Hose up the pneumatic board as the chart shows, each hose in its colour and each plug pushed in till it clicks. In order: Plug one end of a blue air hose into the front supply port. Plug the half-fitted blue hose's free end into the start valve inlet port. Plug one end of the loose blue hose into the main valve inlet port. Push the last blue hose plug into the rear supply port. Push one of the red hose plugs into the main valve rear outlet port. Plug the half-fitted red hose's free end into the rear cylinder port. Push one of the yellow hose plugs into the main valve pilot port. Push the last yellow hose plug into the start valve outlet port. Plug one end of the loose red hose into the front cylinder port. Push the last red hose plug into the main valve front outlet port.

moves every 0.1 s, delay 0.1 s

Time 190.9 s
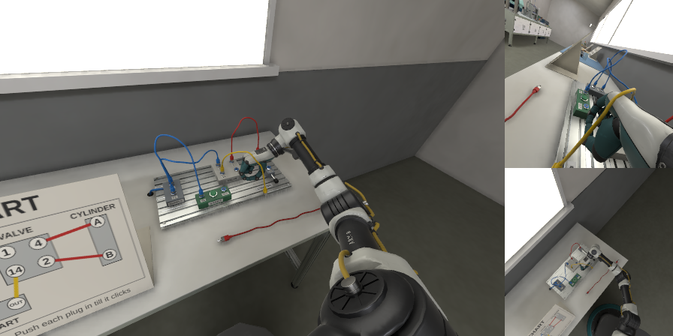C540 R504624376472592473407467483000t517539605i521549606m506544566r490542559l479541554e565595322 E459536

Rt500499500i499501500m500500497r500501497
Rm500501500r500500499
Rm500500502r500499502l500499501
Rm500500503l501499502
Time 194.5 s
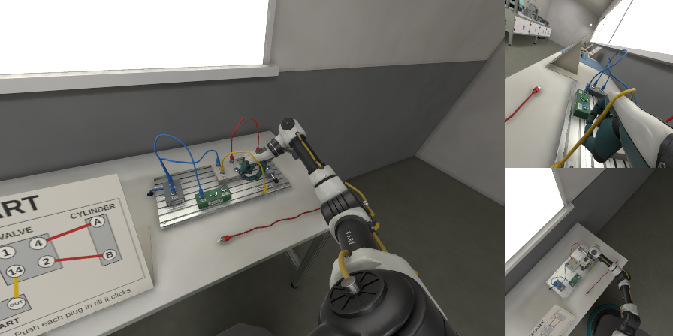C540 R504624376472592473407467483000t517538605i520550607m507544567r490541559l479540554e565595322 E459536

Rt500502499i500499499m500500497r500501497l500501498
Rt500499500i500501500m500501498
R503498500499501499500t500498501i500503501r500500499
R509498504497504497500t500494501i499509501m500499503r500498502l501499502
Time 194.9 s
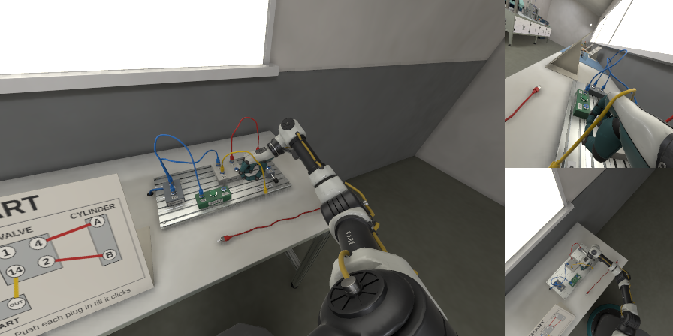C540 R504624376472592473407467483000t517538605i519550606m507544564r490542557l478541552e565595322 E459536

R516498508495508496500t500489502i498517501m500499504r500498507l501498506
R522499512492510494500t499488502i497518501m500499509r500499505l500499504
R525499513491512493500i498512500r500500503
R525498512490513493500t500496499m500500505r500500502l500500502
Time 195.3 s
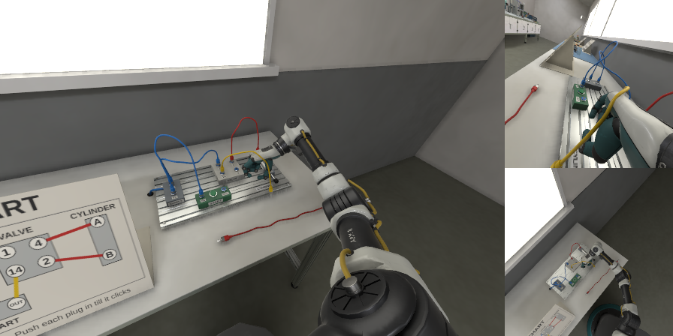C540 R511624380475591468404472496014t517527607i517568608m507543571r490540562l479540556e566593322 E459536

R525497510490514492500i500501500
R525497508490513492500t500499499r500500502
R523497506490513492500i500499500r500500502l500500502
R521496504491512493500
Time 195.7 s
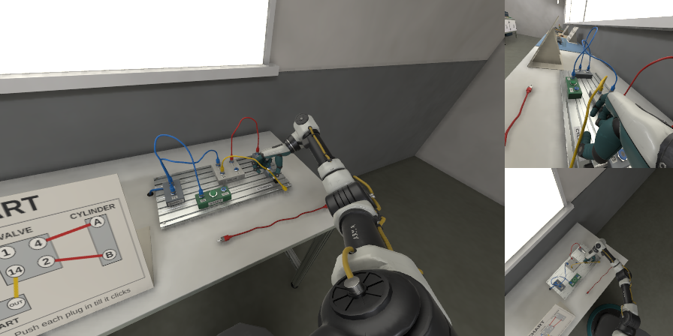C540 R522623385478589459403484517018t517524606i517571608m507543574r490540564l479539558e567590324 E459536

R519495503492512493500
R517496502492510494500
R515496501493509495500
R511497500495507496500
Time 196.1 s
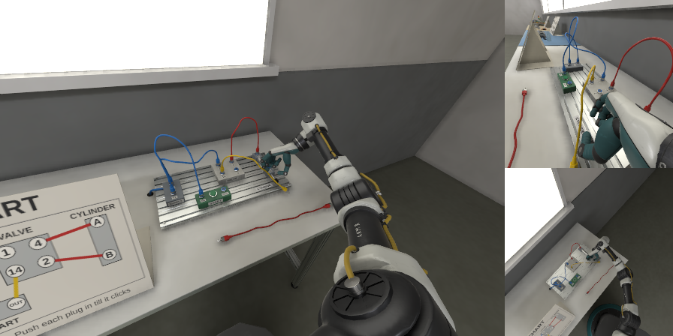C540 R529622386478585452406495534018t517524606i517570608m507543574r490540566l479539560e569587324 E459536

R508497499497505497500
hold
hold
R500498498
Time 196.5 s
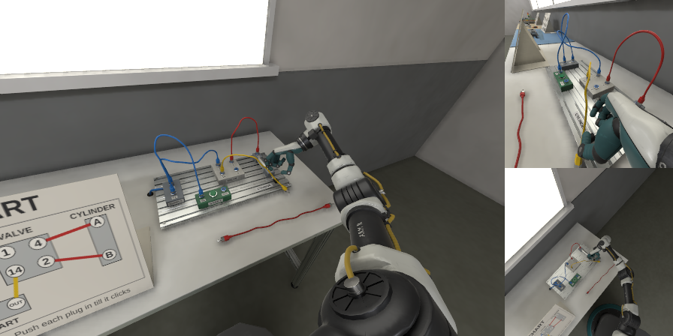C540 R532622386478584450408500539018t517524606i517570608m507543574r490540566l479539560e570586323 E459536

hold
R500497498500500499500
R499488498499502496500
R499478498498504493500
R500477498497506489500
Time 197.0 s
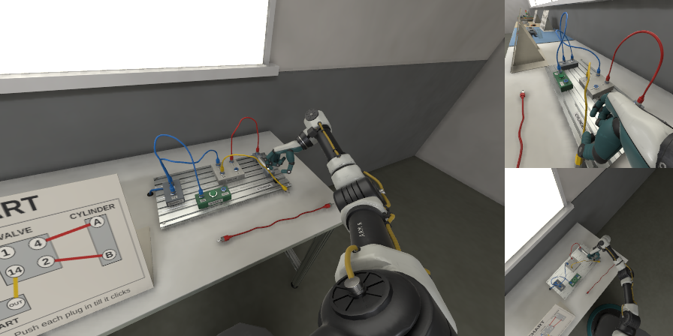C541 R532620386480584449409503541018t517524606i517570608m507543574r490540566l479539560e571586323 E459536

R501485497496508486500
R501493497496509485500
R502498497497510484500
R502501497497510484500
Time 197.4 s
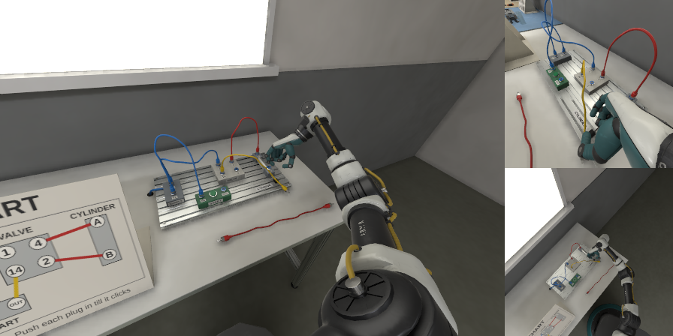C540 R533615386490584446416522550018t517524606i517570608m507543574r490540566l479539560e571584324 E459536

R502501497498511484500
R502501497499512484500
R502500497500512484500
R502501497501512484500
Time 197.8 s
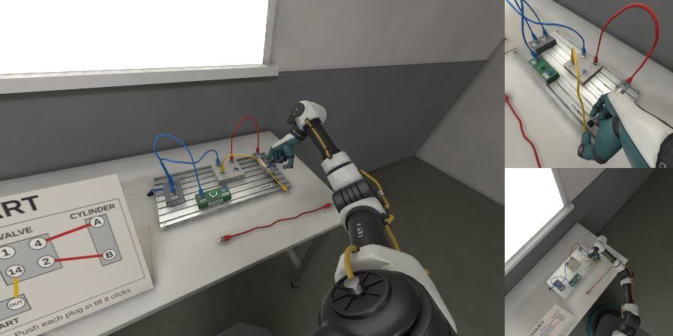C541 R534616386499583445430539560018t517524606i517570608m507543574r490540566l479539560e570587323 E459536

R502501497501512484500
R502501497502513485500
R502501497504513486500
R503501496506513487500
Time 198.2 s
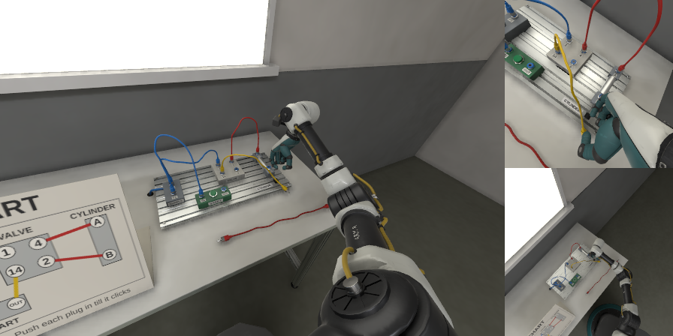C540 R535617385508583445452551571018t517524606i517570608m507543574r490540566l479539560e568590323 E459536

R503501496507514487500
R503501497507514488500
R502502497507513488500
R503501496509513489500
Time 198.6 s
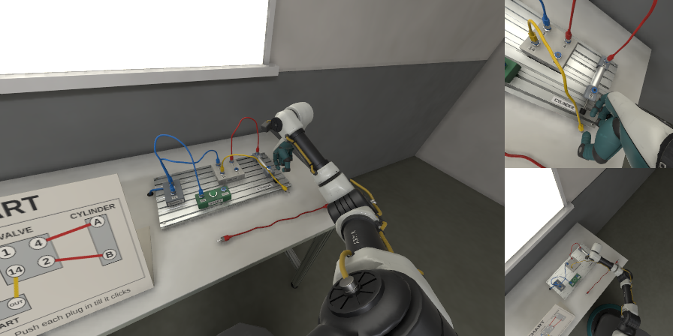C540 R537619385513586451479550584018t517524606i517570608m507543574r490540566l479539560e569593321 E459536

R503501496510513490500
R504501496511513491500
R503502496512513492500
R503502495513513493500
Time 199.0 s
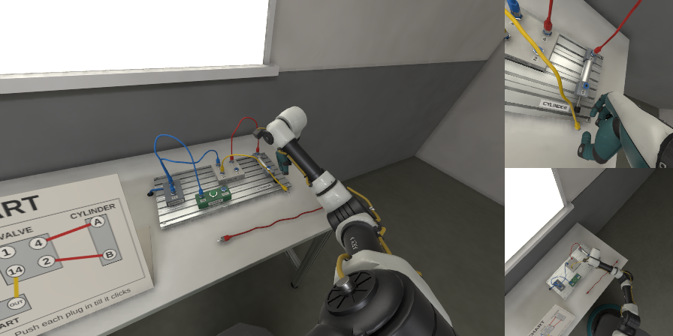C540 R538620384517590459499541591018t517524606i517570608m507543574r490540566l479539560e569597318 E459536

R503502495514513494500
R503502495515512495500
R503502496515512495500
R503502496516511497500
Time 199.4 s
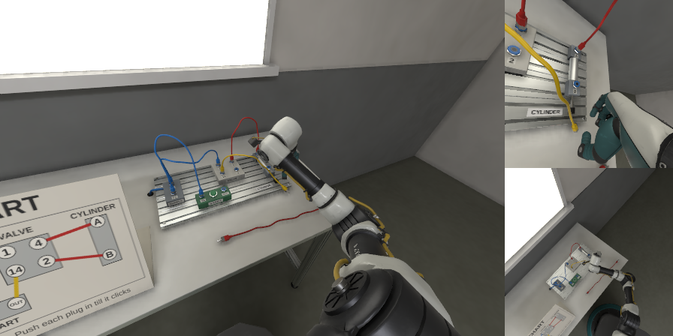C540 R540622384519595476521520596018t517524606i517570608m507543574r490540566l479539560e572601314 E459536

R503502495516511498500
R504502495517510499500
R503502495517509500500
R503503495517509500500
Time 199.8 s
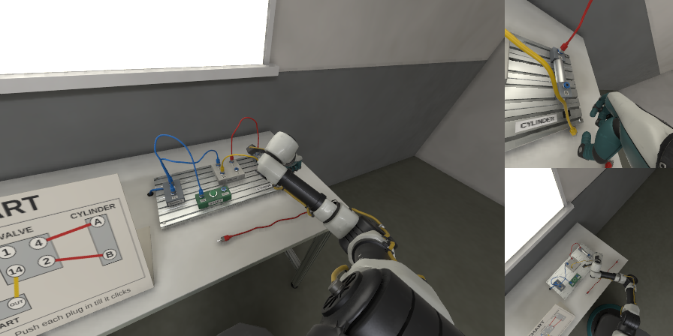C540 R541623383519598496535497594018t517524606i517570608m507543574r490540566l479539560e576604308 E459536

R503503495517508501500
R503504496516507502500
R503503496514506503500
R503504496513505503500
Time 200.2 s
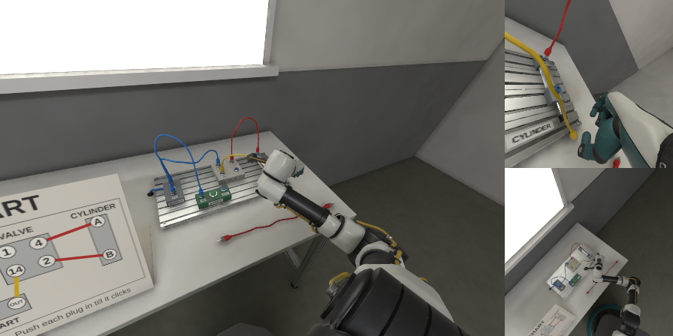C540 R543625383518597516545477586018t517524606i517570608m507543574r490540566l479539560e580607302 E459536

R502505497512504503500
R501507497510503502500
R501508498508503502500
R500510498507503502500
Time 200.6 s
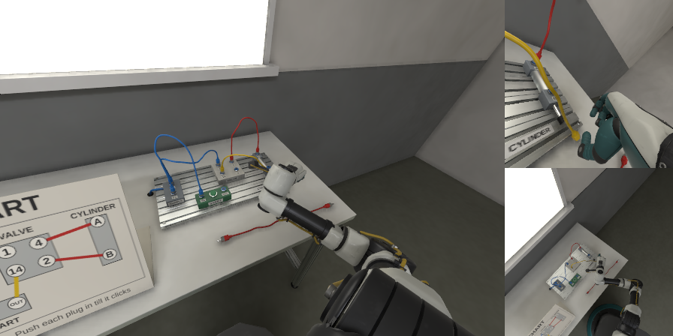C540 R543628382516594530551466579018t517524606i517570608m507543574r490540566l479539560e582609297 E459536

R500510499505502501500
R500508498503501500500
hold
hold
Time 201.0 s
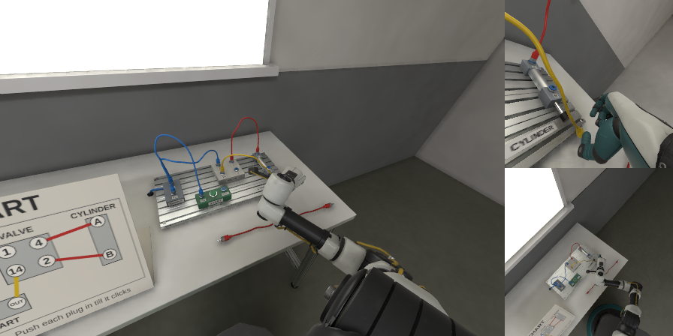C540 R544632382516592535553462576018t517524606i517570608m507543574r490540566l479539560e580614292 E459536

hold
R498504499t500502500i500498500
R497510499t501509498i501491497m500500498r500500498l500500498
R497512499t501503499i501497499m499500500r499500500l501500500
R498510500t501511496i502490496m500500498r500500498l500500498
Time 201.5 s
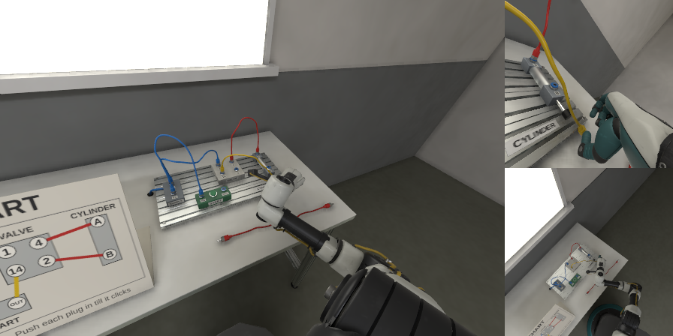C540 R543634382516592535553462576014t517527606i517567607m507543573r490540565l478539559e579616290 E459536

R499509500t500499501i500499501m500500501r500500501l500500501
R499508499t500507498i501491497m500500499r500500499l500500499
R499506499t500495503i499504503m500500502r500500502l500500501
R499504499
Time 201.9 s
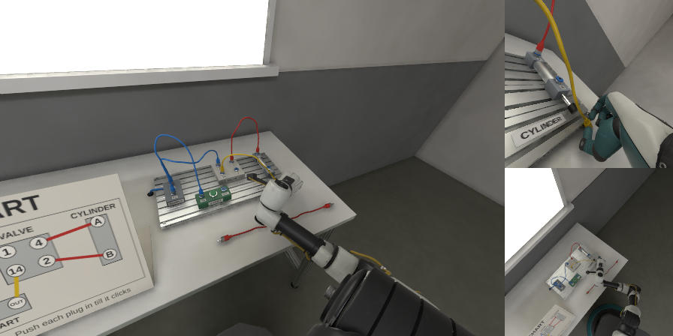C540 R543638382516592535553462576004t517532605i518561606m506543573r490540565l478539559e576619288 E459536

R499503499500500501500i499506503
hold
Ri500501500
Rt500504500i500495500
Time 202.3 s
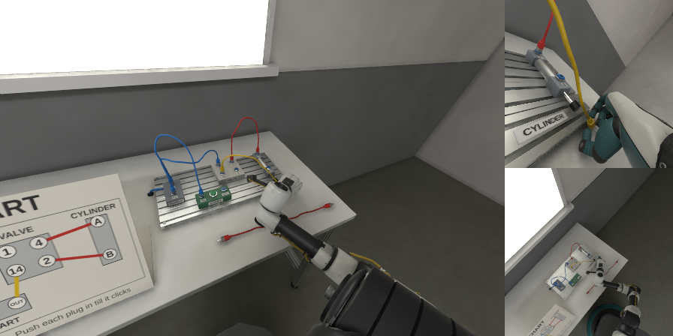C540 R543640382515592536553462576010t517530606i518566608m506543574r490540566l478539559e576620288 E459536

hold
Rt500504500i501495500
Ri501494500
hold
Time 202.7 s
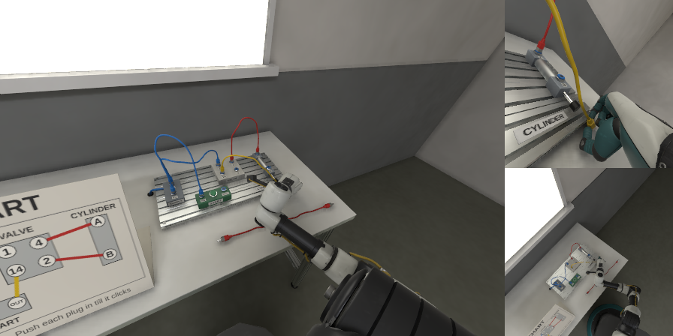C540 R543640382515592536553462576005t517533607i518562608m506543574r490540566l478539559e576620288 E459536

Rt501505497i501492496m500500499r500500499l501500499
Rt502514491i503486490m500500497r500500497l501500497
Rt503520487i505481486
R499497500t502518489i503482488m500500497r500500497
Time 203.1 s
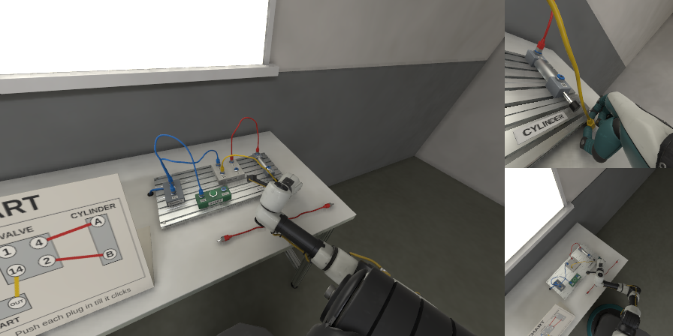C540 R543640382515592536553462576002t518534605i519559607m506543573r490540565l479539558e576620288 E459536

R498485500500497502500t502516492i502482489m500500497r500500497l500500498
R493473499499494505500t502511496i503485493m500500497l501501498
R482471498499491509500t501507498i502489495m500500497r500500497l501501498
R470477497498489512500t501507498i502489495m500500497r500500497l500501498
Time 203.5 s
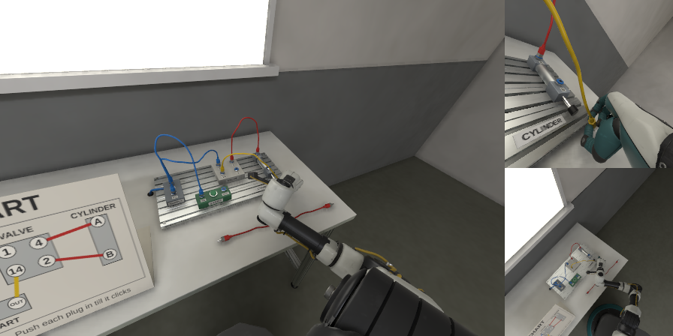C540 R542635382511593536552464578000t518536604i518559607m507543569r490540561l479540555e581615290 E459536

R463483497497487514500t501507498i502490495m500500497l500500498
R462485496497486514500t501507497m500500497r500501497l500500498
R463488496498486515500t501510495i502488493m500500497l500501498
R463489495498486515500t502512494i503486492m500501498
